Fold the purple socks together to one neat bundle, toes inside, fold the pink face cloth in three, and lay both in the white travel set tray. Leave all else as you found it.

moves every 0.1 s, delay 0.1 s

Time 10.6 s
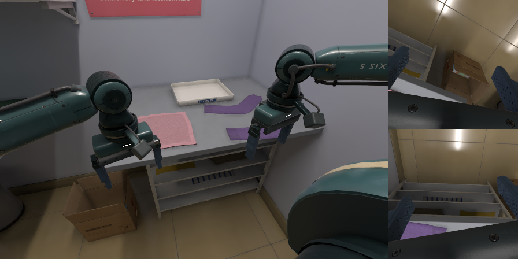C536 R548577333500600500413500450110e612513294 L464586318500600499414500450110e407540270 E470536

hold
E509506
E528519
E547531
E551533
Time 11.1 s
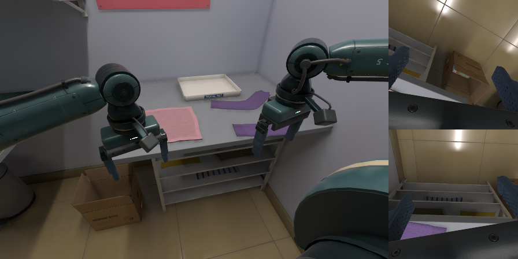C540 R558576329500600500409500458110e618512284 L472585321500600499409500458110e412538279 E476540

E536523
hold
hold
hold
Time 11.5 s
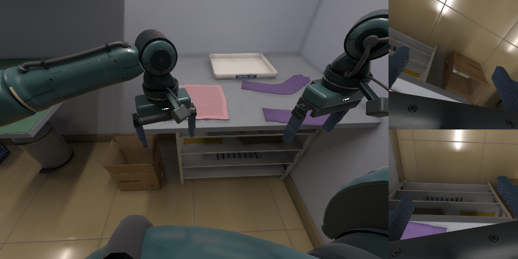C544 R570574322500600500405500470110e624510270 L484583325500600499405500470110e419537290 E483545

hold
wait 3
R499500502501500501500
R497500506502500502500e503510503
R494500510503499504500e506521506
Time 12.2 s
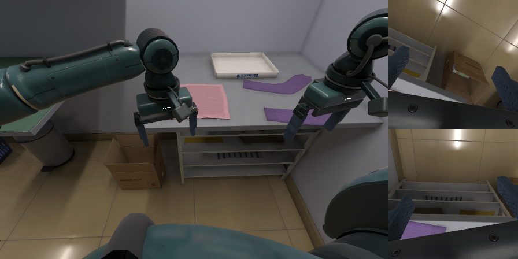C544 R569574323498600502405499470110e624512270 L484583325500600500405500470110e419537291 E483545

R491500515504499506500e507529509
R488499519506499508500e506535511
R485498522507499509500e505541513
R483498523507500510500e501545517
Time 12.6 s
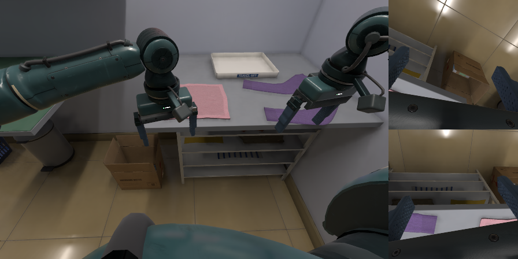C544 R564573331487599510406491468110e627527275 L484583325500600500405500470110e419537291 E483545

R482497523507501510500
R482497522506501510500e494541518
R483496520505500509500e492536516
R485496517505500508500e490533514
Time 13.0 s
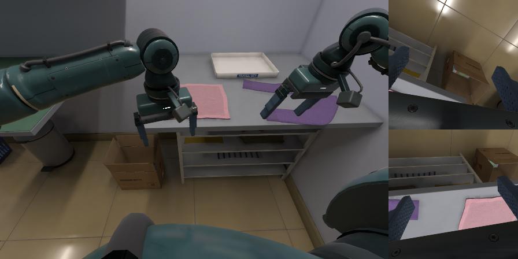C544 R557571340472594519408479467110e624546283 L484583325500600499405499470110e419537291 E483545

R488497512503501506500e491526511
R491498508502501504500e494516507
R495499504501500502500
hold
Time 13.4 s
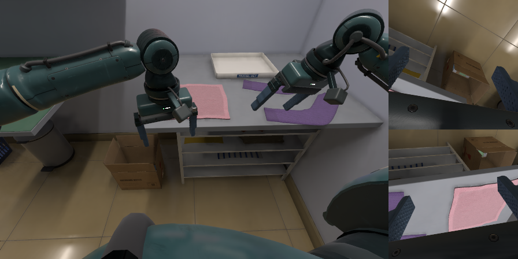C544 R553571344466591522409474467110e621554286 L484583325500600499405500470110e419537291 E483545

hold
hold
B504499496
B513497489
B523495481
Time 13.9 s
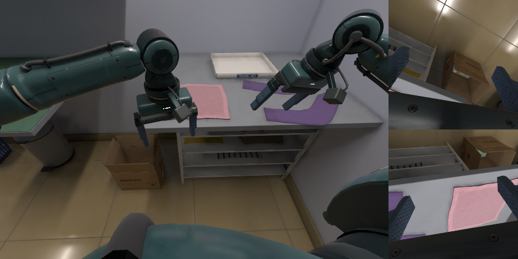C544 R553571344466591522409474467110e622554287 L484583325500600500405500470110e419537293 E483545

B532493473
B540491465
B547489458
B553487453
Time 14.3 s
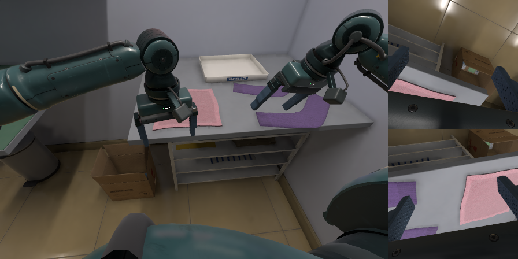C544 R553571344466591522409474467110e622554287 L484583325500600500405500470110e420537295 E483545

B558485449
B562484446
B564484443
B565483442
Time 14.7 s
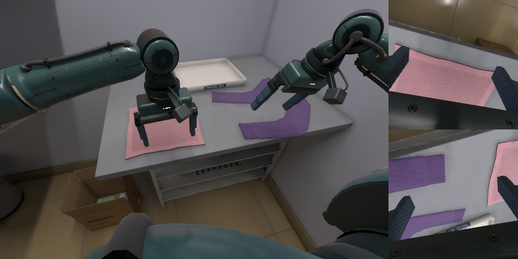C544 R553571344466591522409474467110e623554287 L484583325500600499405499470110e420537296 E483545

B564483443
B563484445
B559485448
B555486452
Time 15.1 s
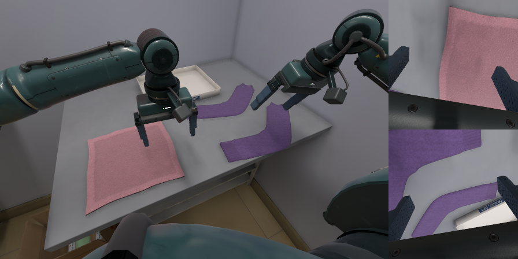C544 R553571344466591522409474467110e622554286 L484583325500600499405499470110e419537290 E483545

B549488457
B542490463
B533492470
B525495477
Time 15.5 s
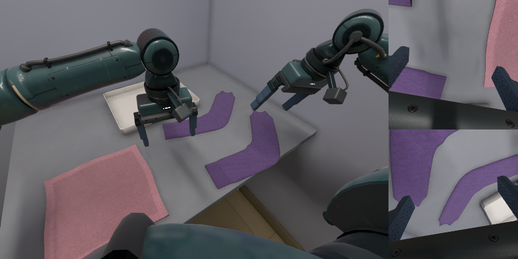C544 R553571344466591522409474467110e622554286 L484583325500600499405499470110e419537293 E483545

B516497485
hold
hold
hold
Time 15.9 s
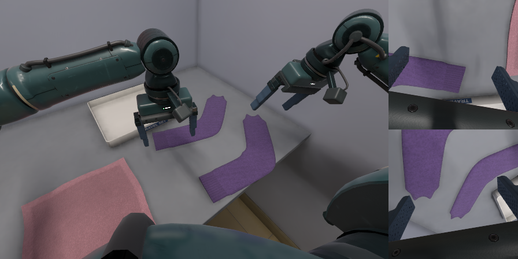C544 R553571344466591522409474467110e621554286 L484583325500600499405499470110e419537290 E483545

hold
hold
hold
hold
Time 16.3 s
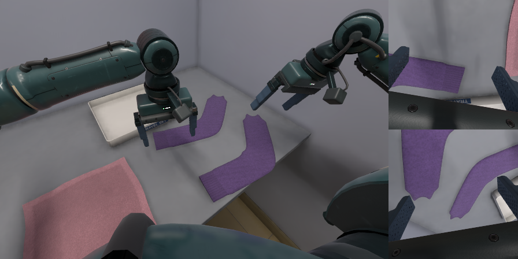C544 R553571344466591522409474467110e621554286 L484583325500600499405500470110e419537291 E483545

R502506511497517498460 L509502494500498500460
R504513521493535495460 L517504487500497499460
R505515525492541494460 L520506485500497499460
R505515524492541494460e479507527 L520506485500497499460
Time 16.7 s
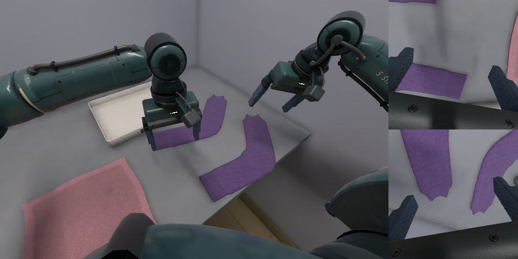C544 R554575352481595525403478509092e615559295 L490584321500600500406500467090e421538291 E483545

R505516524492541495460e483495524 L520506485500496499460
R506517524493541496460e484490522 L520507485501496499460
R506518523492541498460e484495519 L520509486501497499460
R505520522491541501466e483497518 L519510487500497499466
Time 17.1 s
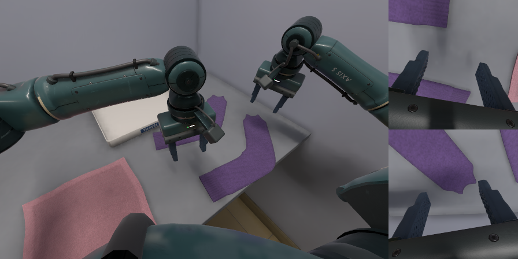C544 R557583362501598518427488567056e607557305 L499588314502600501408502461054e427540293 E483545

R505521522491540502500e483499516 L518511487500496499500
R505521521492540502500e484499514 L517512487500496499500
R504522519493538502500e484500513 L516514488500497499500
R504522518493534502500 L515516489500497500500
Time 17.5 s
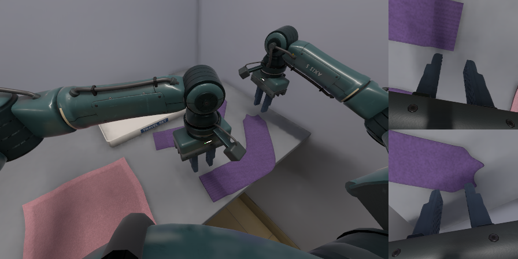C544 R559592372503600503479498598031e600556311 L507593309503600501410503456029e432543294 E483545

R504524516495525502500 L513520490500498500500
R503525513498515502500 L511522492
R502521509500508501500 L508519494
R501514505500505501500 L505514497
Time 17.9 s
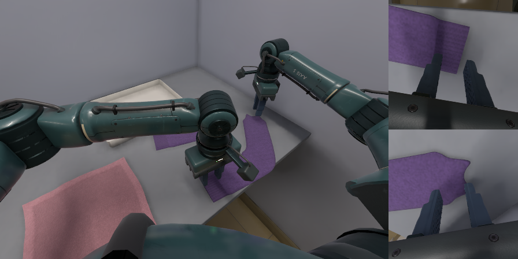C544 R560602378500600497506503600031e595559314 L512602305503600501411503455029e436547294 E483545

R501507502 L502507499500499499500
L500502500
hold
hold
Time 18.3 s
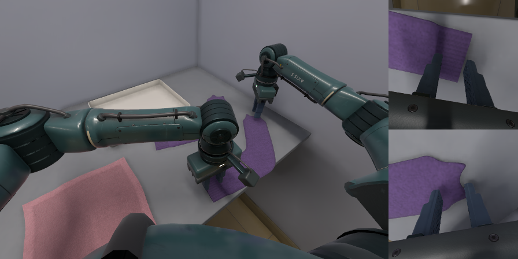C544 R560604378500600496508504600031e594560314 L512604305503600501411504454029e436549294 E483545

R500501500 L500501500
R498507500 L497506500
R496513500 L495512501
R496514500 L495514501
R497512500 L496512500
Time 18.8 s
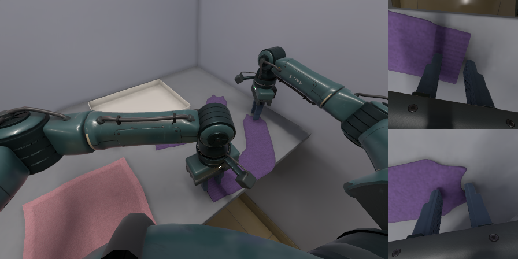C544 R559608378500600496508504600031e594562314 L510608305503600501411504454029e435551293 E483545

R499510500 L498509500
R500510500500500500497 L499508501
R500509499500500500509 L500506501
R500507500 L500505501
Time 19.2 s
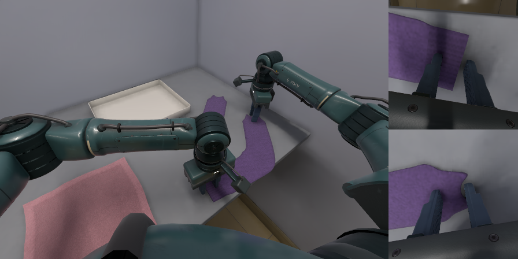C544 R559609379499600497508503600029e594562315 L510611305504600502411504454029e434553294 E483545

R500505500 L500504501
hold
R500504500 L499503501
hold
L500502501500500501500
hold
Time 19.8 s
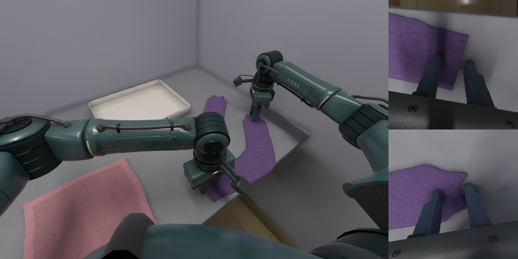C544 R559609379499600497508503600030e594562314 L510611305504600502411504454029e434553293 E483545

hold
hold
R500504499500500500490 L500503501500500500471
R500504498500500500490 L501503502
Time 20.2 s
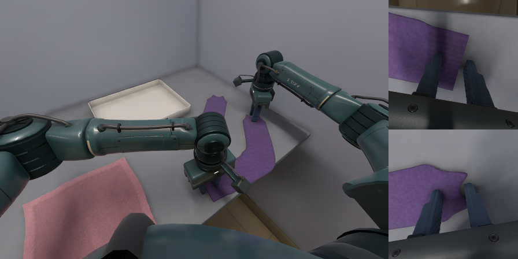C544 R559609378499600497508503600028e594562314 L510611305504600502411504454025e434553293 E483545

R500504498500500500490 L501503501
R500504498500500500490 L501503501
R500504498500500500491 L501503501
R501504499500500499495 L501503501
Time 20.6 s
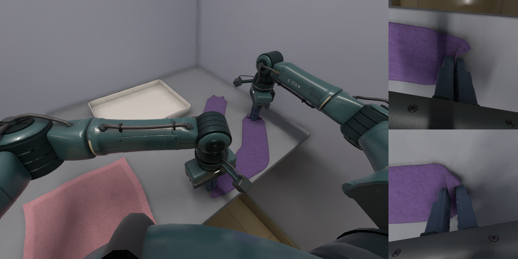C544 R559609377499600497508503600008e595562314 L511611306504600502411504454002e435553294 E483545

R501504499 L501503501
hold
hold
hold
R500497501 L499496501
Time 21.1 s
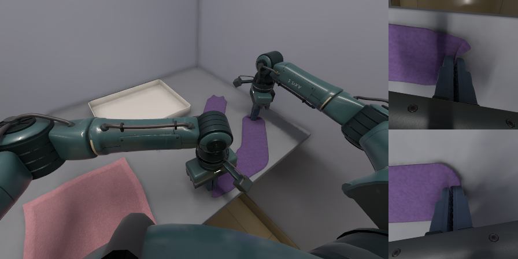C544 R559609377500600497508503600003e595562313 L511611306504600502411504454002e435553294 E483545

R498488504500501500500 L497487502501501501500
R495473508502502500500 L493473504503502501500
R492461510503502500500 L489462507505502500500
R489459514502502500500 L484460515506502499500
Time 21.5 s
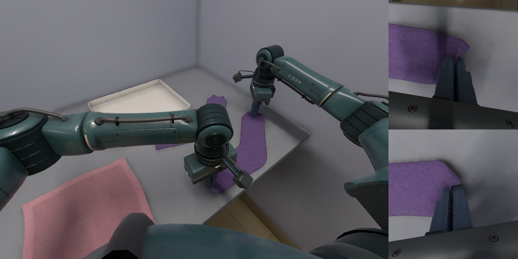C544 R557601379500600499510502599003e592558316 L509602307503600505410505456002e432547294 E483545

R486464518501503500500 L479463523507503499500
R482469520500503499500 L474469531507503498500
R480474521500503499500 L470474536508503497500e471485493
R479479522501503500500 L469478539509503497500
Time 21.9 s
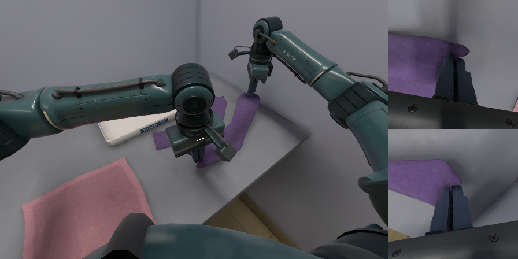C544 R550585387500600499514501599003e580550323 L499587318506599515409512460002e421539292 E483545

R479484522501503500500 L469482539509503497500
R477498524505504500500 L470497536510503497500
R474513525509503501500 L470515533510503497500
R475527524511503502500 L473528528509503498500
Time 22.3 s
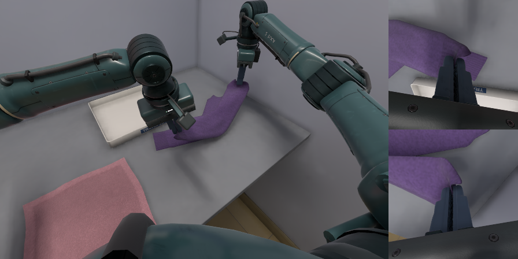C544 R540582397499600504520496598003e567546328 L485583335512595529408522467002e410541287 E483545

R477535522512503502500 L477534523508503498500e480519488
R479537519511502502500 L480536519506502499500e487518491
R480535517511500502500 L481534517e492518493
R483529515510500502500 L483529515e494514494
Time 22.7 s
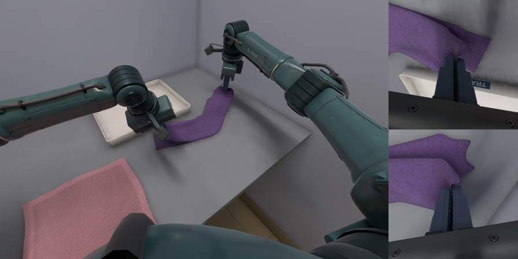C544 R530595407497598520523481595003e562553327 L475598344515591537407526473002e404548283 E483545

R487524512508500502500 L487523512
R491517508506500502500 L490517508
R493512506504500501500 L493512506
R496506503
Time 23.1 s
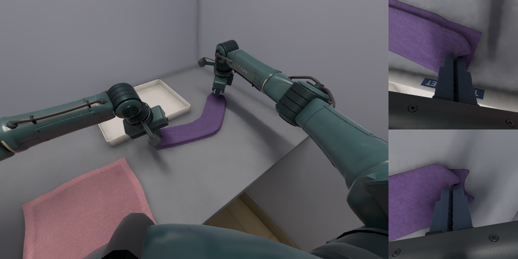C544 R525605411495595531524471593003e560557326 L469607349515591537407526473002e403552281 E483545

L499502501
R501500500501500501500
hold
hold
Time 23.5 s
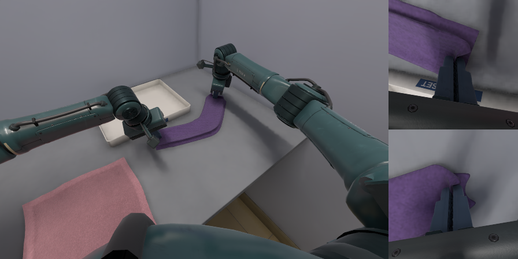C544 R525606412494594532524470592003e560558326 L469608350515591538407526473002e403553282 E483545

hold
R500499501500500500540 L499499500498500500526
R501499503500500500540 L498498499496500501500
R501499504500500500535 L497498499495500502500
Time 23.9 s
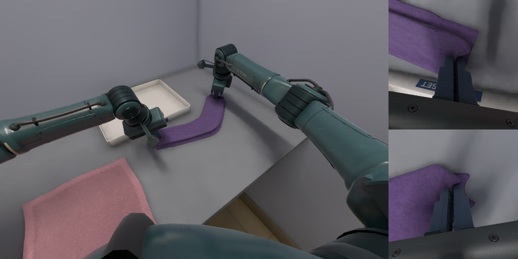C544 R525606412494594532524470592013e560557326 L469608350515592536407526472011e403552282 E483545

R501499504 L496499499495500502500
R501499506501499500500 L493499497493500503500
R501498509503499500500 L489498496492500504500
R502492509503500500500 L485491495490500504500
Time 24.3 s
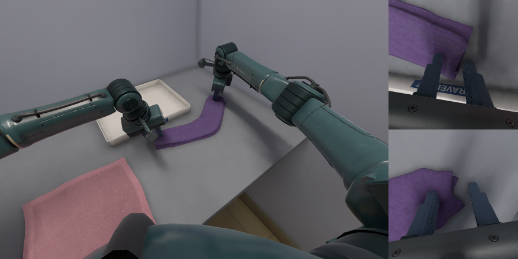C544 R525605415493594534524469592044e557556327 L466607349511596527406519470028e405550283 E483545

R503483507502501500500 L481483494489501504500
R503475497499501500500 L482474493492504504500
R504473486496502500500 L483467492495509503500
R509476476494503500500 L482466489496521503500e488478494
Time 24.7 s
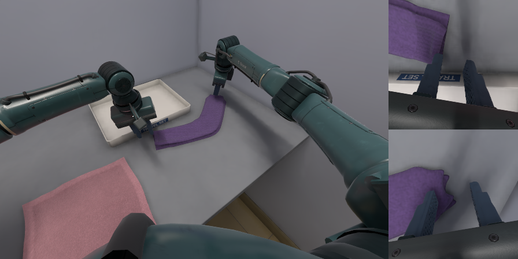C544 R526597415494594534525468592044e560552327 L458598346506599514404510473028e403544283 E483545

R513482469493505499500 L480468487497532503500
R517487462492506499500 L477472484498536503500
R519488455491507500500 L475476482498537503500
R522491450490508500500 L472480480498537503500
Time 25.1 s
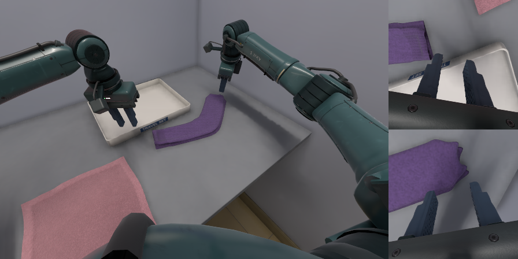C544 R532588400497597525531478592044e575553324 L449584339507600506402506519028e396536278 E483545

R524493447489508501500 L471482479498537503500
R525494444489508501500 L469486478499537503500
R525495443489509501500e541494479 L469489478500537504500e480493479
R524497445489508501500e541488477 L469492478500536504500e480494479
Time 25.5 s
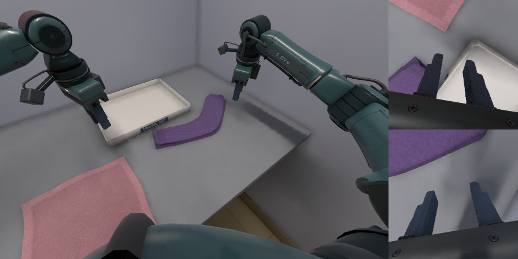C544 R543585377498599510543491590044e593554316 L436576330505600501427503569028e387534270 E483545

R523498448489508502500e537488476 L471495480500533503500e482497478
R519500458491506502500e529490479 L477498484500526502500
R514500469493505501500e521493483 L483498488500519502500
R509500479495503501500e513495489 L488499492500513502500
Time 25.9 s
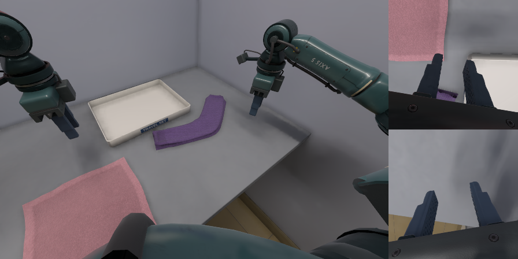C544 R552585356496600498552504586044e607550307 L425575322501600500464500593028e381534261 E483545

R506500486497502500500 L492500495500508501500
R503500493498501500500 L496500498500504500500
hold
R500500500 L500500500
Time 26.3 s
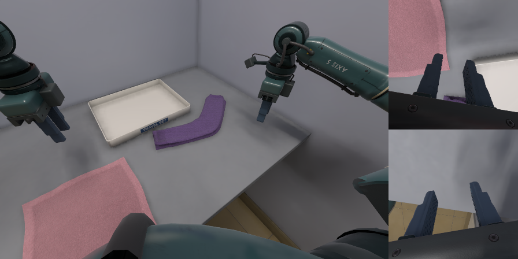C544 R554585351496600494554508584044e609549305 L422574320500600500475500597028e379534259 E483545

hold
B500500501
B502499510
B507498525
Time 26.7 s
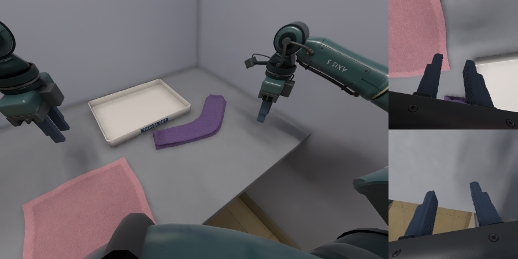C544 R554585351496600493554508584044e609549305 L422574320500600500475500597028e379534260 E483545

B513497541
B518496554
B520496563
B520496565
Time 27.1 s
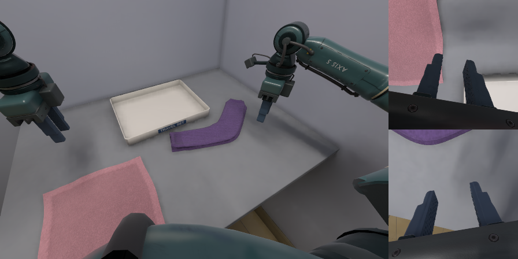C544 R554585351496600493554508584044e611549301 L422574320500600500475500597028e380534261 E483545

B519496561
B516497553
B512498540
B507498523
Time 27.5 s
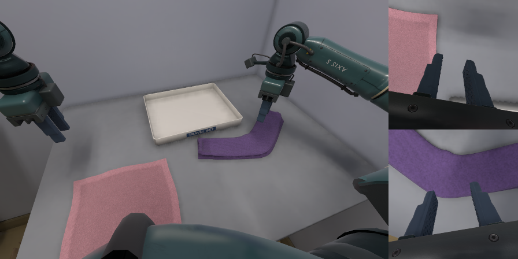C544 R554585351496600493554508584044e609549305 L422574320501600500475500597028e379534259 E483545

hold
hold
hold
hold
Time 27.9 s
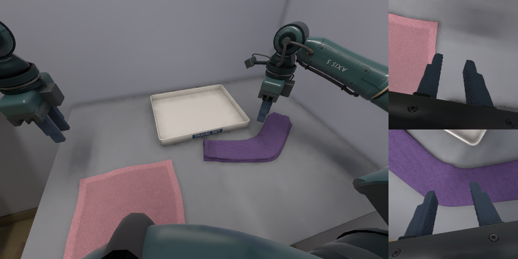C544 R554585351496600493554508584044e609549305 L422574320501600500475500597028e379534259 E483545

hold
hold
R515504513
R530509526500499500500
R536512530
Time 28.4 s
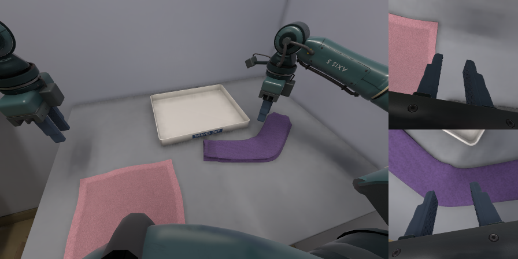C544 R558586355496600493554508584044e610549305 L422574320501600500475500597028e379534259 E483545

R536511530
R535510529
R535511529500499499500
R532513528
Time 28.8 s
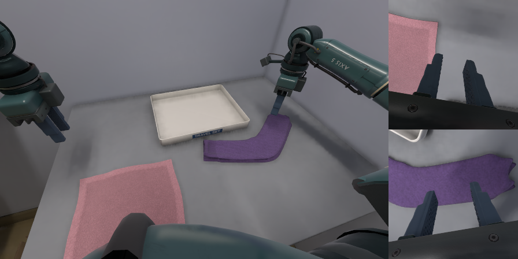C544 R574591368495600493553509584044e608550306 L422574320500600500475500597028e379534259 E483545

R528514524501499500500
R520515517
R513516511
R507514507
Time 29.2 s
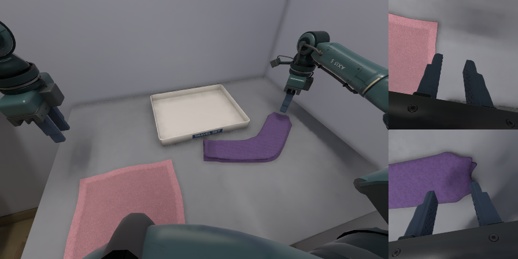C544 R585597377495600493552508585044e605551309 L422574320500600500475500597028e379534259 E483545

R504510504
R502505501
hold
hold
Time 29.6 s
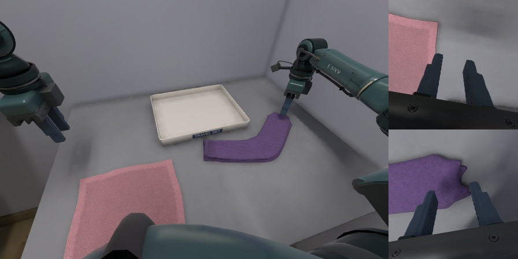C544 R587601379496600494552508585044e604552309 L422574320500600500475500597028e379534259 E483545

R499501500
R498506500
R497512499
R497513498
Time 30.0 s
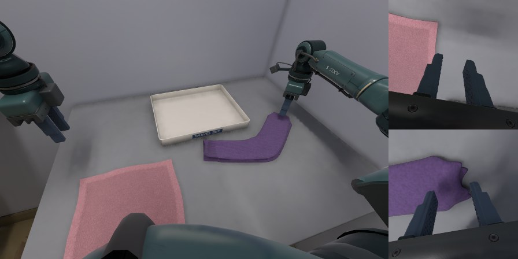C544 R586604378496600494552508585044e604553309 L422574320500600500475500597028e379534259 E483545

R497511498
R498509499
R499508499
R500505500
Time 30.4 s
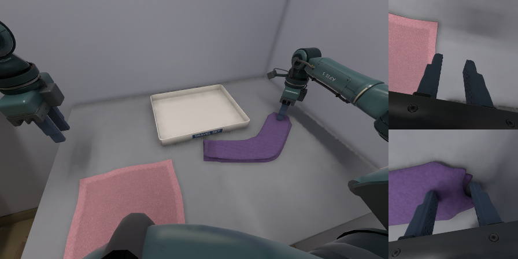C544 R585608378496600494552508585044e604554308 L422574320500600500475500597028e379534259 E483545

R500504500
R500503500
R500504500
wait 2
R499504498497500501460
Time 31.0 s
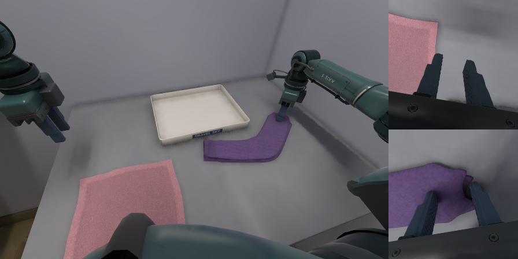C544 R585608378496600494552507585044e604555309 L422574320501600500475500597028e379534260 E483545

R499504497496500502460
R498504497495500502460
R498504496495499502500
R498504496495499502500
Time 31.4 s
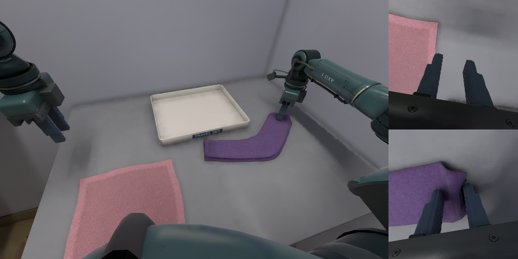C544 R584608377493599489552513584019e602555310 L422574320500600500475500597028e379534260 E483545

R499504497496500502500
R499504497
R499504497499500500500
hold
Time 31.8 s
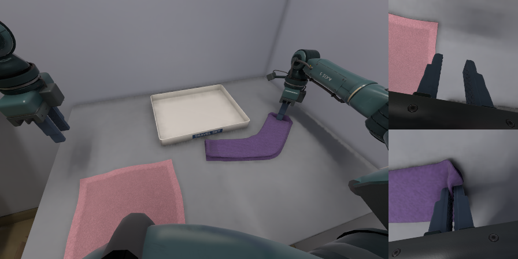C544 R584608376490598485551518584005e602555310 L422574320501600500475500597028e379534260 E483545

hold
hold
R499496498502501498500
R497486496506502495500
R494475493511503493500
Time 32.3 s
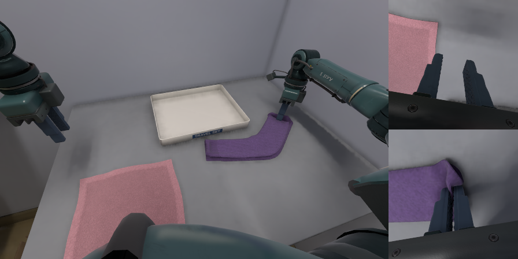C544 R583606375494599489553512584005e605554308 L422574320500600500475500597028e379534259 E483545

R489469488513504492500
R483472480512507492500
R478480474511511492500
R476490471510512492500
